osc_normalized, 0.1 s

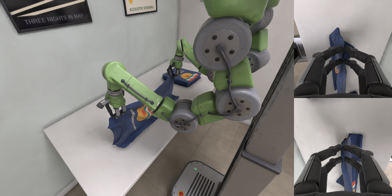R 509 -291 208, 28 0 -96, -96 1 -28, 0, tips 19 -9 143, 18 5 142, -18 7 143, -18 -8 143. L 467 306 254, 28 0 -96, 96 0 28, 0, tips 19 11 144, 18 -6 142, -18 -8 143, -18 8 144. Base. Camera -18 570 694, 57 -59 -57, -75 -65 -8

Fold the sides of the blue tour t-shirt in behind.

[-0.017, 0.001, 0.014, 0.002, 0.017, 0.000, 1.00, 0.000, 0.000, 0.000, 0.000, 0.000, 0.000, 0.000, 0.000, 0.000, 0.000, 0.000, 0.000, -0.021, -0.001, 0.020, 0.000, 0.010, 0.000, 0.99, 0.000, 0.000, 0.000, 0.000, 0.000, 0.000, 0.000, 0.000, 0.000, 0.000, 0.000, 0.000, 0.000, 0.000, 0.000]
